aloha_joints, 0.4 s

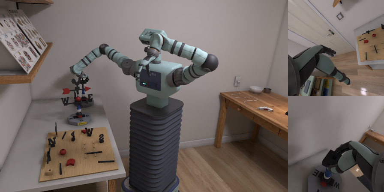R joints 60 118 -98 92 121 -110 -137, 120 -722 219, -12 -48 -87, -98 19 3, 41, tips 13 13 104, 18 67 105, 3 67 105. L joints 116 81 -68 116 130 -109 98, 421 199 502, 0 0 -100, -100 0 0, 81, tips 13 10 103, 18 -89 104, 3 -90 105. Torso joints 299. Base. Camera 1312 885 807, -75 -57 -34, -62 79 4
[2.032, 1.410, -1.195, 2.023, 2.270, -1.900, 1.709, 1.00, 0.013, 0.010, 0.103, 0.018, -0.089, 0.104, 0.003, -0.090, 0.105, 1.039, 2.055, -1.714, 1.599, 2.119, -1.918, -2.392, 0.51, 0.013, 0.013, 0.104, 0.018, 0.067, 0.105, 0.003, 0.067, 0.105, 0.299, 0.000, 0.000, 0.000]

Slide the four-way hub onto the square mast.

[2.032, 1.409, -1.195, 2.023, 2.270, -1.900, 1.709, 1.00, 0.013, 0.010, 0.103, 0.018, -0.089, 0.104, 0.003, -0.090, 0.105, 1.032, 2.042, -1.722, 1.592, 2.110, -1.894, -2.397, 0.33, 0.014, 0.031, 0.100, 0.017, 0.053, 0.103, 0.004, 0.060, 0.104, 0.299, 0.000, 0.000, 0.000]
